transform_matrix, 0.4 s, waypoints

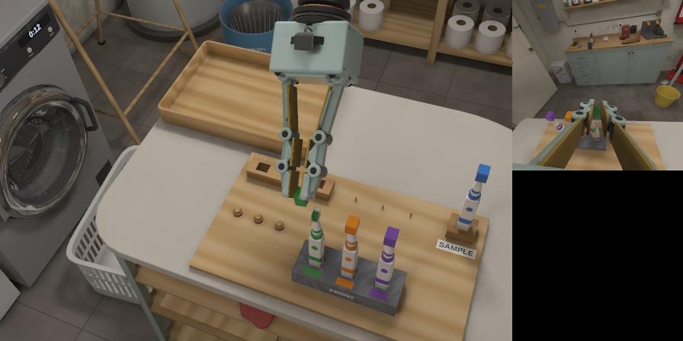R 828 231 1139, -14 77 -62, 97 0 -23, 17. Camera 629 723 1839, 30 -55 -78, -91 -40 -8
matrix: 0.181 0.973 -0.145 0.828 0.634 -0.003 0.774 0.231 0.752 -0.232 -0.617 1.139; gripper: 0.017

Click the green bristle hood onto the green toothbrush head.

matrix: 0.191 0.967 -0.169 0.811 0.631 0.011 0.776 0.230 0.752 -0.255 -0.608 1.135; gripper: 0.009
